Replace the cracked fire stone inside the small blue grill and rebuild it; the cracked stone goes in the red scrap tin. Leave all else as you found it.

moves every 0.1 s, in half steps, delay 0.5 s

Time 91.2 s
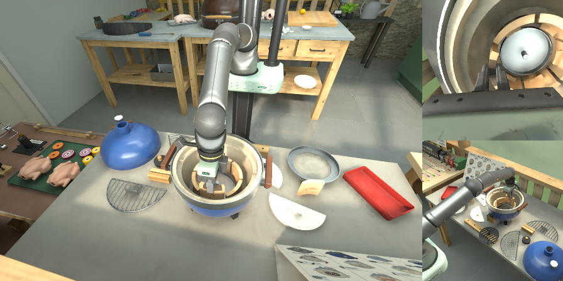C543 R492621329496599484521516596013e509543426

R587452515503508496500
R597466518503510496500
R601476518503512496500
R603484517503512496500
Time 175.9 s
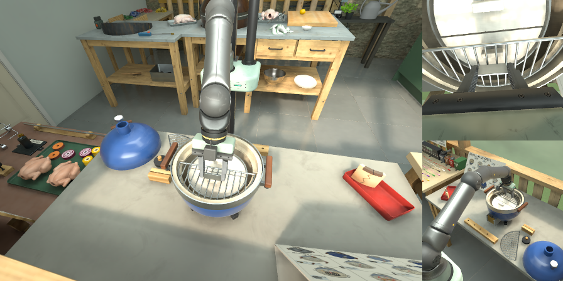C543 R494618334494597475597500475054e504532434

hold
R500494498
R500486498
R500470500
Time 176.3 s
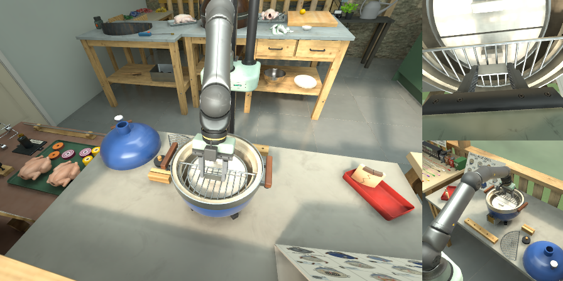C543 R494618334494597476597500475074e504532434

R500454502
R495448509500504500500
R487454524500510500500
R475462543500520500500
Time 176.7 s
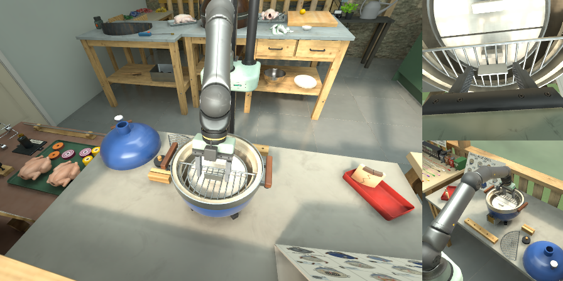C543 R494617334494597476597500475074e504532434

R464472565500528500500
R457480578500532500500
R454488584500536500500
R454496584500536500500
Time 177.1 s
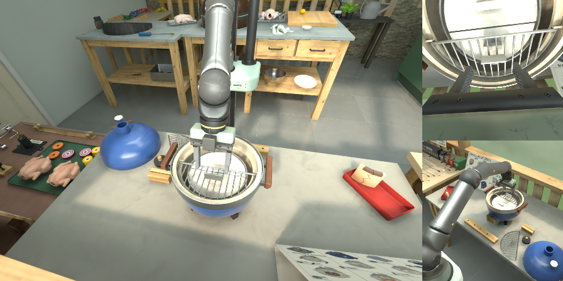C543 R493607336493597476596500472074e504525437

R454502584502536500500
R452508587502536500500
R452514587500536500500
R454522586500536502500
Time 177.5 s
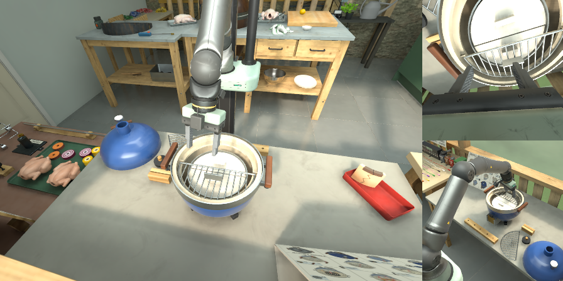C543 R483602355487597478585500447074e505510448

R454530586502536502500
R456540584502536500500
R454548582500534500500
R459558576500532500500
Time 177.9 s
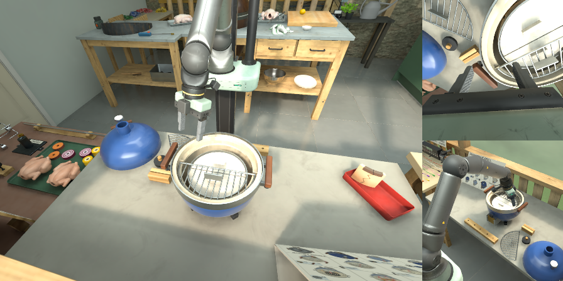C543 R473603371482597481570499428074e506501457

R464572569500528500500
R469582558500524500500
R475588545502520500500
R484588530502514500500
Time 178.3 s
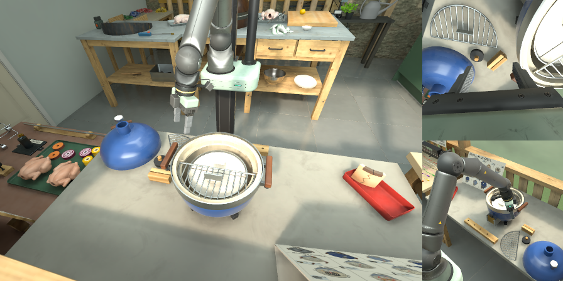C543 R463612390477597487548500412074e507498460

R492578517500506500500
R497558508
R499538504500502500500
R500520500
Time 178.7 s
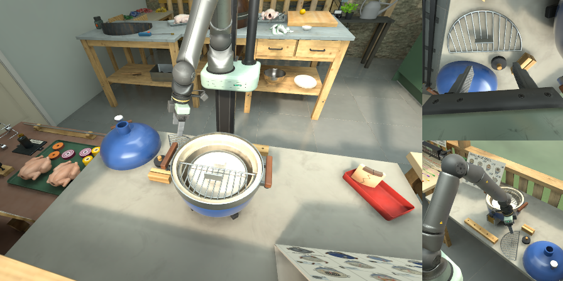C543 R456629403476597492530500405074e504503454

R500508500
hold
hold
hold
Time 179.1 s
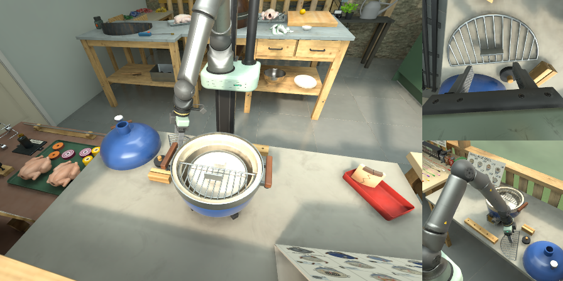C543 R455643406475597493527500404074e502511447

R500506500
R500516500500502500500
R502532502500504500500
R502542502500506500500
R500542500
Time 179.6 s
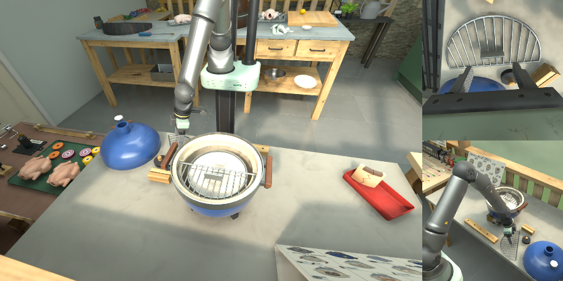C543 R455644406475597493526500404074e502511447

R500538500
R500528502
R500516500
hold
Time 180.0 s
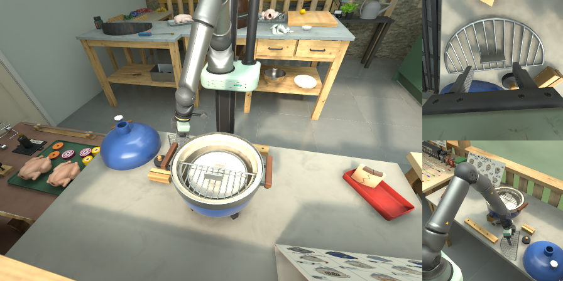C543 R456651406475597494523500403074e502516443

hold
R500500500500500500460
R500500500500500500460
R500500500500500500460
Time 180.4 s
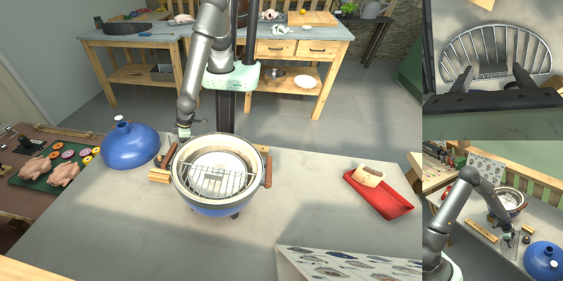C543 R455657406475597494523500403074e501520440

R500500500500500500490
R500500500500500500490
R500500500500500500490
hold
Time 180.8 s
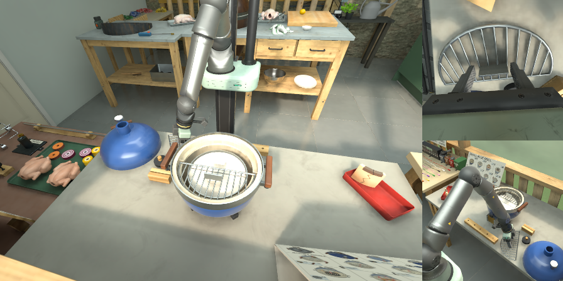C543 R455657406475597494523500403053e500520440

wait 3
R500492500
R500484500
R500470500
R500456500
R500432500
R500418502
R500410500
R500410500
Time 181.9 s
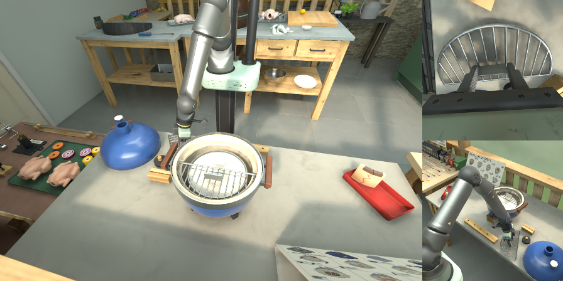C543 R455654406475597494523500403054e501518442

R500410500
R502408500
R505402493500496502500
R512400486500490502500
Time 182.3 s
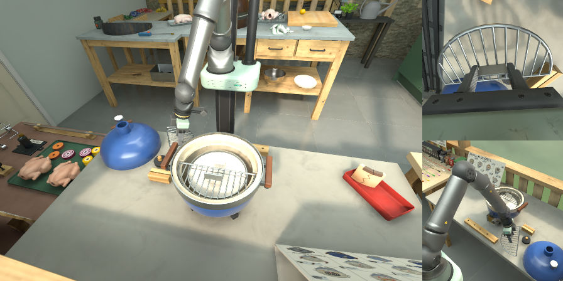C543 R455639406475597494523500403054e504507451

R527406470500482500500
R539414455500474500500
R550432445500466500500
R553450443500464500500
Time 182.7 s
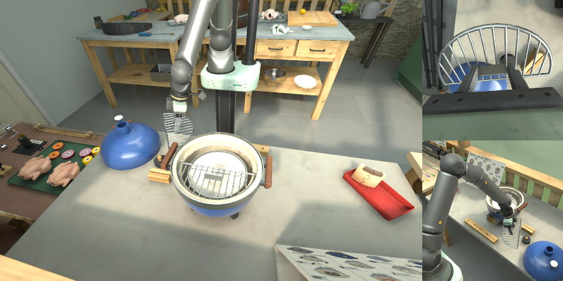C543 R456619406475597494524500403054e508496462

R553468441500462500500
R555480441500462500500
R555490441500462500500
R555494441498462500500
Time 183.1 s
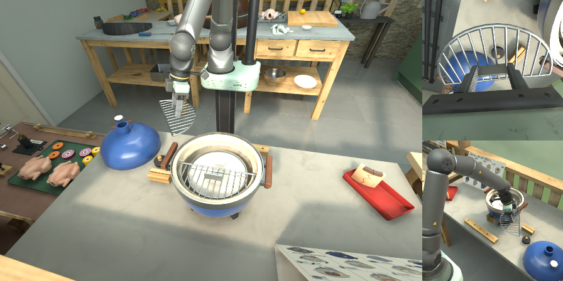C543 R463599398476597490539500408054e510490471

R553502441498464498500
R553508443500464498500
R555514443500462500500
R555522443500462500500
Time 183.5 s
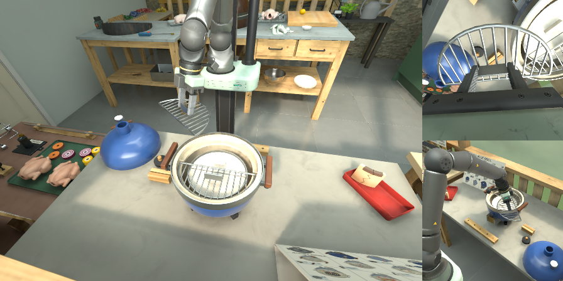C543 R475593385480597484564501423054e511491469

R553530443500464500500
R550540447498466500500
R539548459498474500500
R525552473500484500500
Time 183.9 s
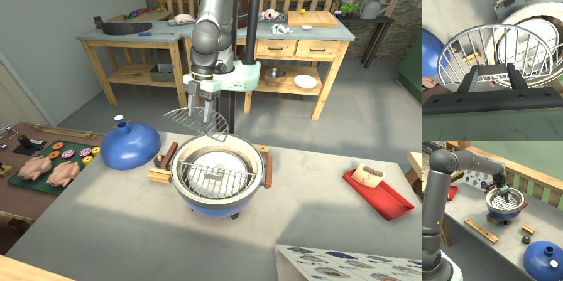C543 R487594372486597479583500445054e511496463

R512544486500492500500
R504528498
R500512502
hold
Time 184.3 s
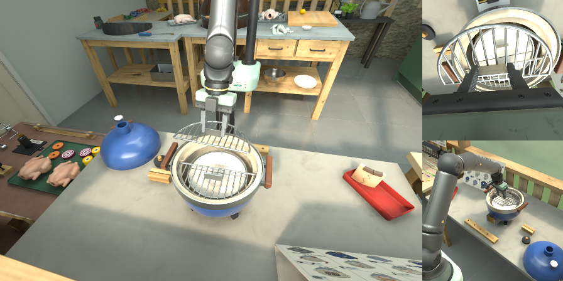C543 R498602361492597476595500469054e511504454

hold
hold
R500506502502500498500
R498514502502502498500
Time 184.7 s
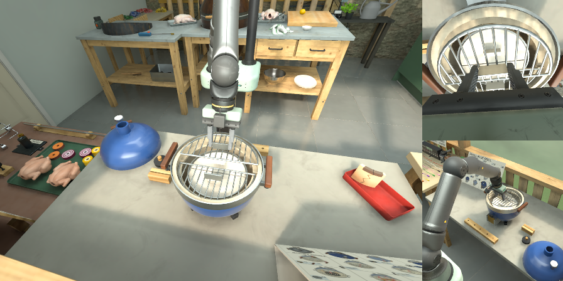C543 R501610358493597475597500474054e511507450

R498520500
R502518502
R502512502
R500508504
R500508502
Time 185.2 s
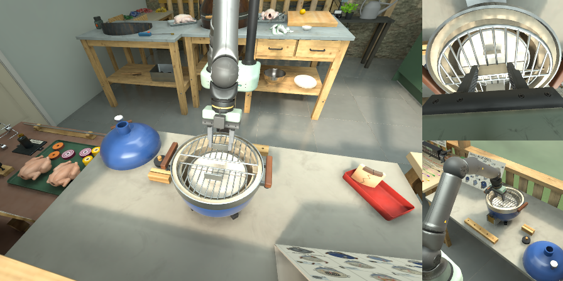C543 R500612358494597476596500473054e510508449

R500508500
R500508500
R500508502
R500506502
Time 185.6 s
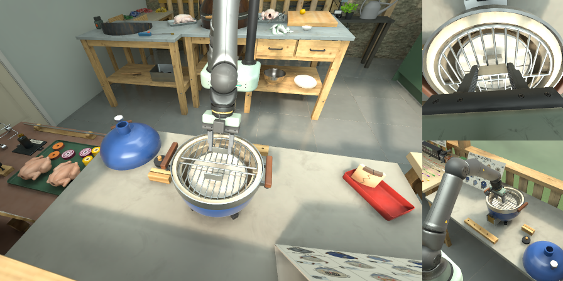C543 R500615358494597476596500473054e510509448

R500502500502500500500
hold
hold
hold
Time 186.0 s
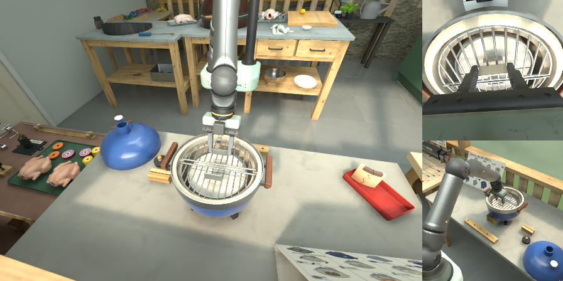C543 R500617359494597476596500473054e510510448

hold
R502500500
hold
hold
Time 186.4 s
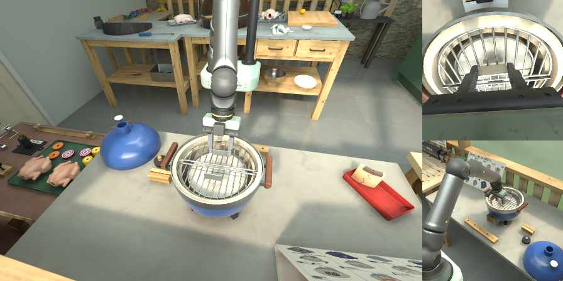C543 R500618359494597477596500473054e510510447

hold
R500502500500500500520
hold
hold
hold
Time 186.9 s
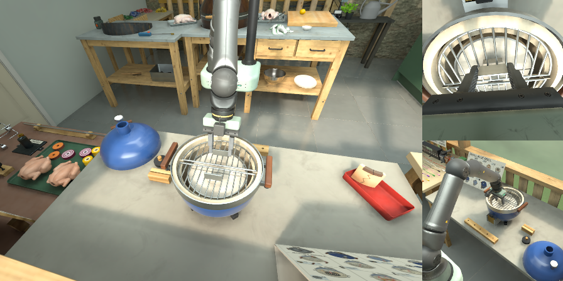C543 R501618359494597477596500473054e510511447

R500494500
R500486500
R500470500
R500452500
R491448505500502500500
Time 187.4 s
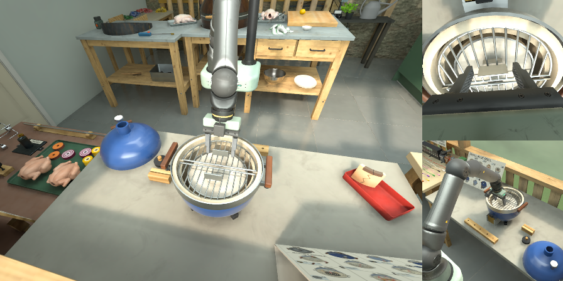C543 R501618359494597477596500473074e510511447

R475456513502506500500
R454468522504510500500
R432480535504514498500
R415490543506516497500
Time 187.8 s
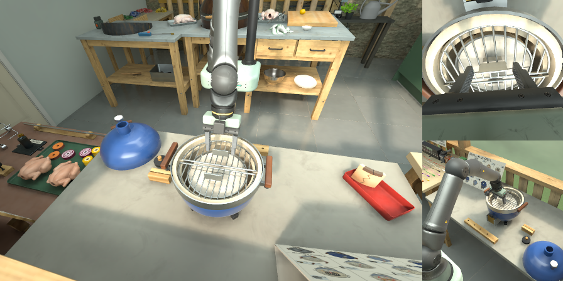C543 R501614359494597477596500473074e510508450

R405498548506518497500
R405504548506518497500
R405508550506518497500
R405512548508520497500
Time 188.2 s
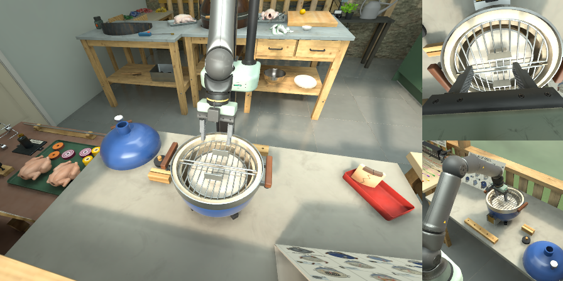C543 R491604363493597479594500466074e507503454

R405512548508520497500
R407514548506518497500
R407514548506518497500
R407516548506518497500
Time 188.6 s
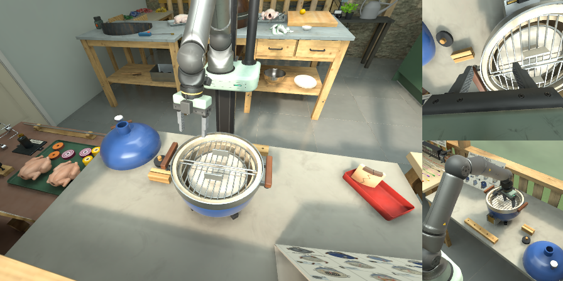C543 R473604373492598483589499455074e498500458

R405518548505520495500
R405518548503520496500
R405516548504518498500
R409518548505518495500
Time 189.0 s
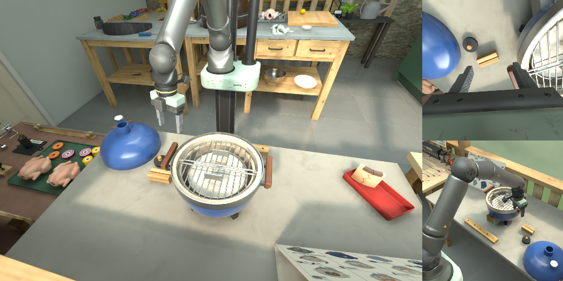C543 R452607383493599489582500443074e489501459

R409520548505518495500
R407520546503518496500
R409520546503520496500
R417520543503518496500
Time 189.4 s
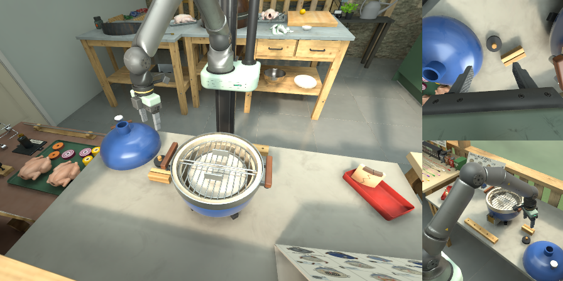C543 R431611394495600493573499431074e479504459

R428516537502514498500
R447512527502510498500
R468508516502506498500
R483506508502504500500
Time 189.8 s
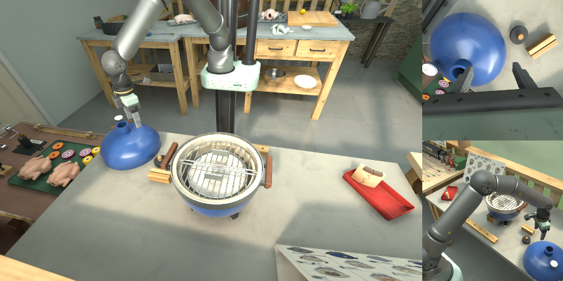C543 R411615404498600497562499422074e467511459

hold
R498500502
hold
hold
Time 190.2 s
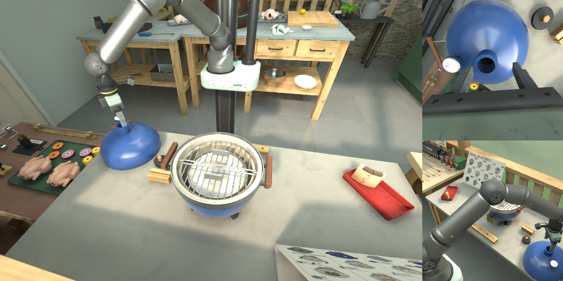C543 R397619412500600500554499416074e459516460

hold
R500508500
R500518502
R500532502
R500542500498502500500
